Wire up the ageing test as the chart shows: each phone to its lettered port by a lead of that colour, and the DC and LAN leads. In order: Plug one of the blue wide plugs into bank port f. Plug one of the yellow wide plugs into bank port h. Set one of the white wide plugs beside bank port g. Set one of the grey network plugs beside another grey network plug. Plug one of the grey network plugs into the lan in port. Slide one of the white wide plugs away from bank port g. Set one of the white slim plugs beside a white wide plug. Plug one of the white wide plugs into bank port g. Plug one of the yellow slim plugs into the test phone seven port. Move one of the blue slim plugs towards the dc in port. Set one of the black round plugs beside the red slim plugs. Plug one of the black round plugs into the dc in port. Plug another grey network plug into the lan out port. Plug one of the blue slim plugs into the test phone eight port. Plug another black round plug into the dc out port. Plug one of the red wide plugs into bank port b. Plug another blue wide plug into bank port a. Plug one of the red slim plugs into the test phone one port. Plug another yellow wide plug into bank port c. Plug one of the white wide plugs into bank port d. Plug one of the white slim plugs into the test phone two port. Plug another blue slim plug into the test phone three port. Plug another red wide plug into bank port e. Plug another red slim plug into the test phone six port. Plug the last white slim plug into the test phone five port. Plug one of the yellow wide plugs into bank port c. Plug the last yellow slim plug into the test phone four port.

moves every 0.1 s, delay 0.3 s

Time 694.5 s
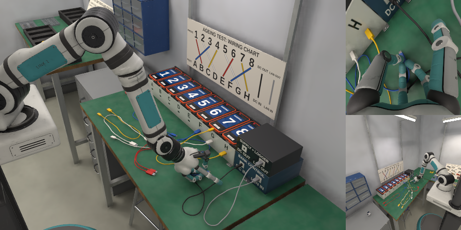C535 R528712461560576523429565472006t500489643i590470645m508507643r492507643l411471645e452570447

hold
hold
Rm498502501
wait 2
Rt500501500
Rm498502500
Rr502501500
Rm498501500
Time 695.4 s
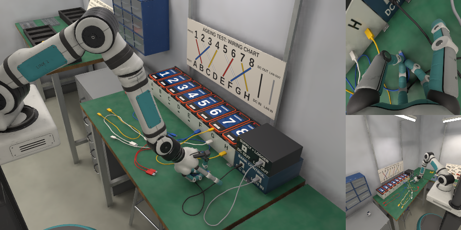C535 R528712461560576523429565472005t500489643i590470645m508507643r492507643l411471645e452570447

hold
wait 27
R499498500
R499494500
R499491500m498501500
R500489500
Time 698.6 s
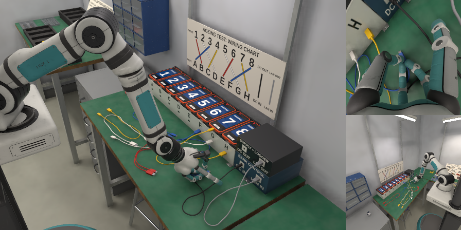C535 R528712461560576523429565472004t500490643i590470645m508507643r493506643l411471645e452570447

R500488500
R499488500
hold
hold
hold
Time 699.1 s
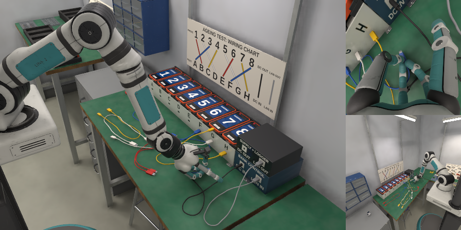C535 R528708461560576523429565472005t500490643i590470645m508508644r493507644l411471645e450566447

hold
hold
R499498499
hold
R499499500
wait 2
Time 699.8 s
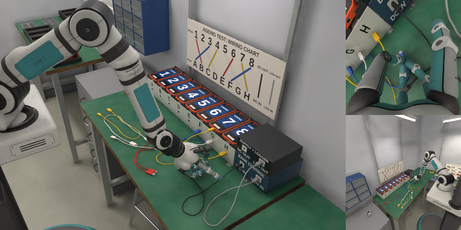C535 R528706461560576523429565472005t500490643i590470645m508508644r493507644l411471645e449565447

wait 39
R500496501500499500500
R500492502501498500500
R500486504501497500500
R499482505500495499500
R500479506500494499500
R500479507501494499500
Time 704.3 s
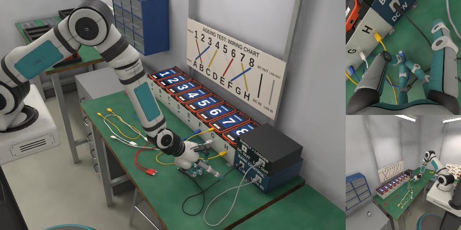C535 R528705462560576525430565471005t500490643i590470645m508508644r493507644l411471645e449564447

R500479507501494499500
R500479507501495499500
R502481507500495499500
R504484507500495499500
R505489506
